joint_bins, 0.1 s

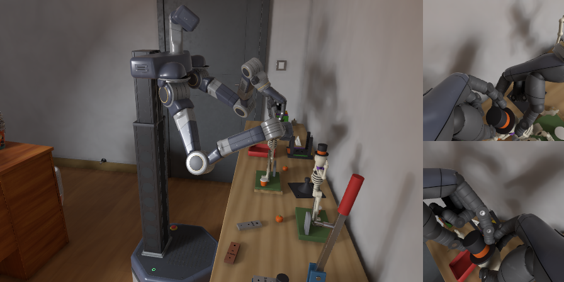R joints 38 40 -31 84 90 -89 14, 496 -113 263, -39 83 -41, 91 42 0, 30, tips 16 23 124, 24 69 125, 7 67 125, -10 43 56, -22 42 51. L joints -19 70 -38 82 14 -113 51, 494 -109 308, 0 -2 -100, -100 8 -1, 6, tips -3 -32 124, 32 -61 126, 7 -45 70, -10 -41 62, -21 -40 56. Torso joints 601. Base. Camera 434 -1328 648, -16 92 -35, 98 18 1

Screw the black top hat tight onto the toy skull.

128 128 128 128 128 128 128 40 128 128 128 128 128 128 127 128 128 128 128 128 128 128 128 128 128 128 128 128 128 128 41 133 130 128 124 125 128 128 128 128 128 128 128 128 128 128 128 128 128 128
